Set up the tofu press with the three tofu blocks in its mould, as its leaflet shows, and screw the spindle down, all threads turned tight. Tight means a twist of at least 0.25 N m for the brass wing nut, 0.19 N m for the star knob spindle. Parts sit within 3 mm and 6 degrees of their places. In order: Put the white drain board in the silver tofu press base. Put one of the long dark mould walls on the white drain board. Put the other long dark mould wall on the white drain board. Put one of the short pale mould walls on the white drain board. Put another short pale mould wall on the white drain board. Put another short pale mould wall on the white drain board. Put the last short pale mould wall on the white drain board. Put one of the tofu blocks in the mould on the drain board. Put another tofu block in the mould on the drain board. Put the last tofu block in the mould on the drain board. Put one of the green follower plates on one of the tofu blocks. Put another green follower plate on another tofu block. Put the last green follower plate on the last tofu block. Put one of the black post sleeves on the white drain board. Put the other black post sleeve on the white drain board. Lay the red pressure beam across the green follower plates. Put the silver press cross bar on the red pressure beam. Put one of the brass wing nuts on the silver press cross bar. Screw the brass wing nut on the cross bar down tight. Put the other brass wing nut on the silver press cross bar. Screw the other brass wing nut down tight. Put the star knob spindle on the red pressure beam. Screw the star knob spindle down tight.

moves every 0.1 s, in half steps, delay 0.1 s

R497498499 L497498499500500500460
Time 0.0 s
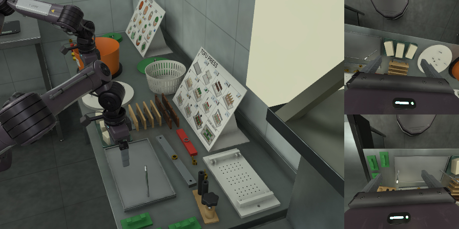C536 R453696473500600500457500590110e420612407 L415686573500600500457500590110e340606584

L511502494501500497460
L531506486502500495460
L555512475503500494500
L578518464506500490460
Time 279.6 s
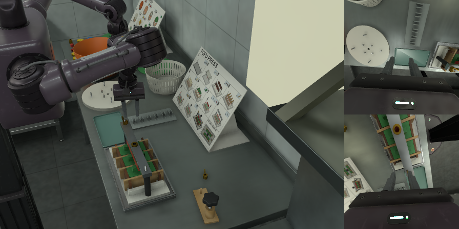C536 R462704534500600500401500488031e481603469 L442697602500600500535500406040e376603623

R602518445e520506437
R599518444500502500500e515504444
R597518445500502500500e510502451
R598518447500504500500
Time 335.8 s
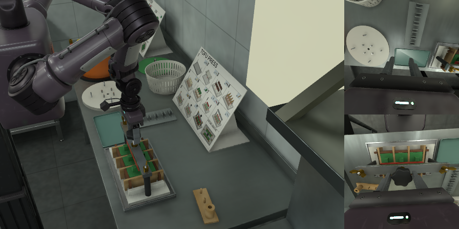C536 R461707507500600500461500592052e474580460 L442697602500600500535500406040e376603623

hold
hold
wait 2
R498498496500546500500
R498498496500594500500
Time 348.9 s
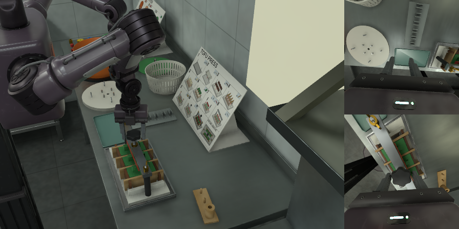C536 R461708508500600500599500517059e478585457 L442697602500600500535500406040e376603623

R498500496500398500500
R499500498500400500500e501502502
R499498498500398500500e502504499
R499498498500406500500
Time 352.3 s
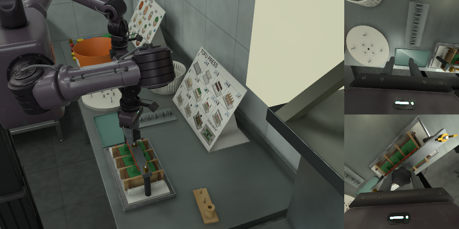C536 R460708508500600500462500407048e485606446 L442697602500600500535500406040e376603623

R500500496500554500500
R500500496500552500500
R500500496500552500500
R500498496500554500500e499506503
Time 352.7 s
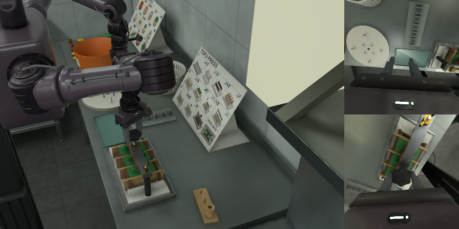C536 R461708508500600501429500430048e486609445 L442697602500600500535500406040e376603623

R500498496500554500500
R500498496500554500500
R498498496500498500500
hold
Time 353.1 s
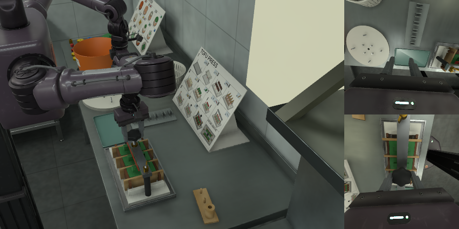C536 R461708508500600500410500457048e486610445 L442697602500600500535500406040e376603623

hold
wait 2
R497498499500496500512
hold
hold
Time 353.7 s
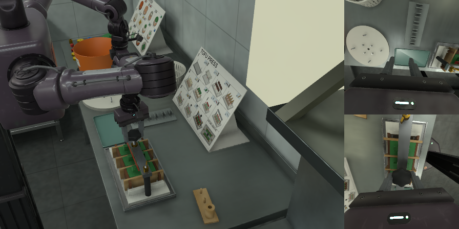C536 R461708508500600500413500450048e486610445 L442697602500600500535500406040e376603623

hold
hold
R500500496
hold
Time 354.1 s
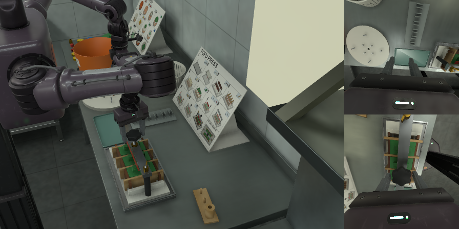C536 R461708508500600500414500449060e486609445 L442697602500600500535500406040e376603623

hold
hold
R496484497
R498468496e497476495
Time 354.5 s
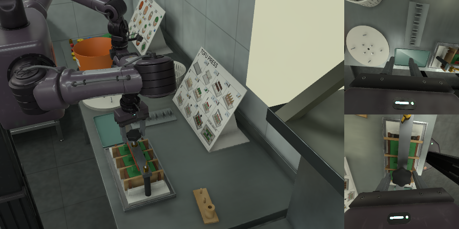C536 R461707508500600500414500449060e486609445 L442697602500600500535500406040e376603623

R502454495500496500500e492450493
R506448490500492500500e490444485
R519456476500480500500e490458465
R536472458500464500500
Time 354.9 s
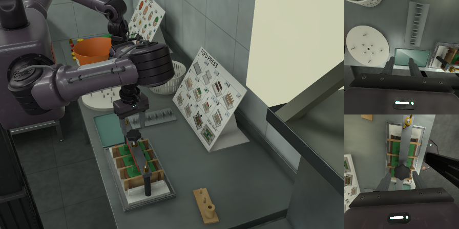C536 R463697506500600501418500442060e484599440 L442697602500600500535500406040e376603623

R553486439500448500500
R566496428500436500500
R569502422500430500500
R570504423500428500500
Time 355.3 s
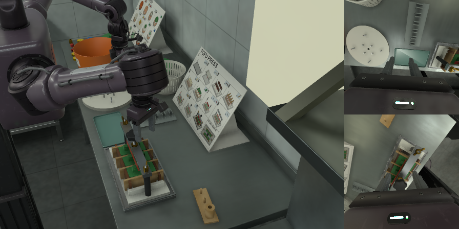C536 R477695491499600501453500412060e480597422 L442697602500600500535500406040e376603623

R570502423500428500500
R570502423499430498500
R568502424499430498500
R566502428499432498500
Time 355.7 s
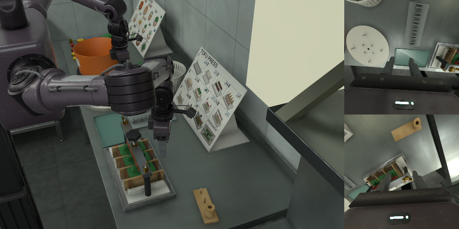C536 R492696474499600500505500400060e474598408 L442697602500600500535500406040e375603623

R554502441500444500500
R540502456500458500500
R521500475499478498500
R505498493499492498500
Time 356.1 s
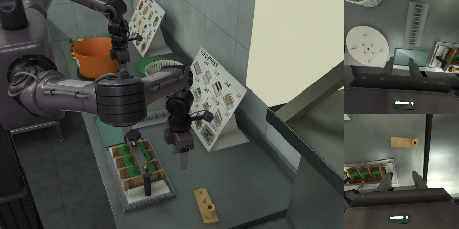C536 R502697464499600500535500406060e471599403 L442697602500600500535500406040e375603623

hold
hold
hold
hold
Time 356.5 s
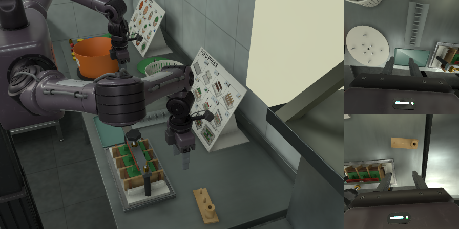C536 R502697464499600500536500407060e471599403 L442697602500600500535500406040e375603623

R496500500
hold
hold
hold
hold
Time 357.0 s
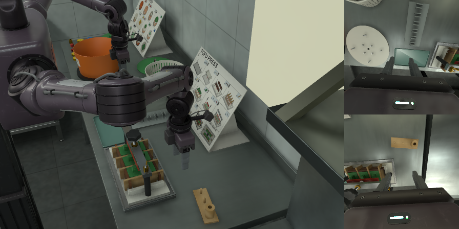C536 R502697465499600500536500407060e471599403 L442697602500600500535500406040e376603623

hold
hold
hold
hold
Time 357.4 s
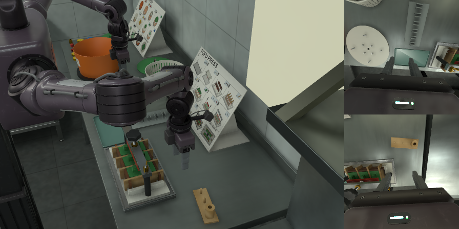C536 R502697464499600500536500407060e471599403 L442697602500600500535500406040e376603623

hold
hold
hold
hold
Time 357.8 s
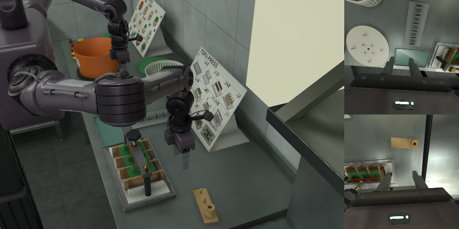C536 R502697464499600500536500407060e471599403 L442697602500600500535500406040e376603623

done
